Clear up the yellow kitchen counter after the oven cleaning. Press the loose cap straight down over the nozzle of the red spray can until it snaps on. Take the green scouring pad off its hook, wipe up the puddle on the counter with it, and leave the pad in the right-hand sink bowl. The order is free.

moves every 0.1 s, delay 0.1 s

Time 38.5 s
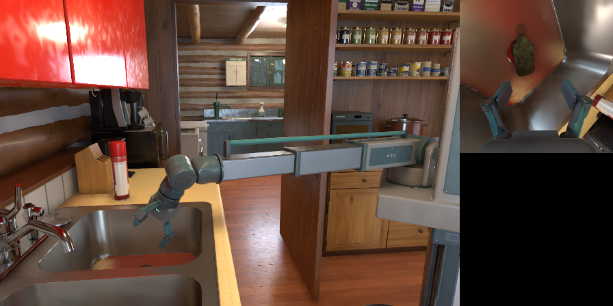C512 R442594443454587521422450537093e491546441

R502434499500500500503
R501443499
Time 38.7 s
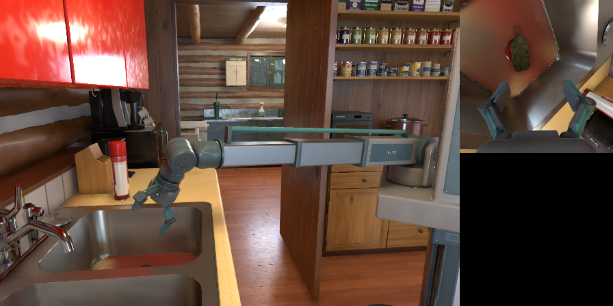C512 R443583443455587521422450537096e491537441

R501455499
R501472500
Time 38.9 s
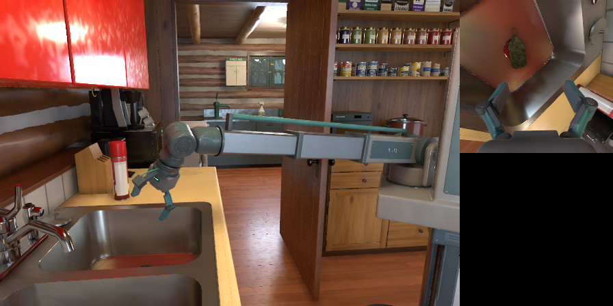C512 R443575442455587521422450537096e492529440

hold
hold
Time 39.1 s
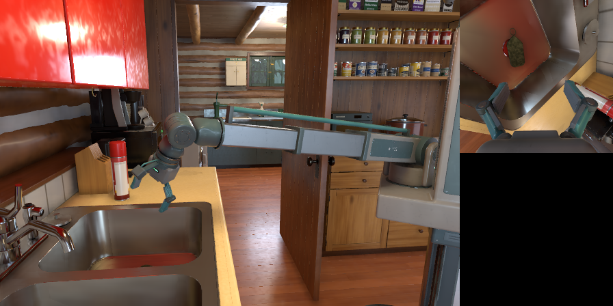C512 R443572442455587521422450537096e492526440

hold
hold
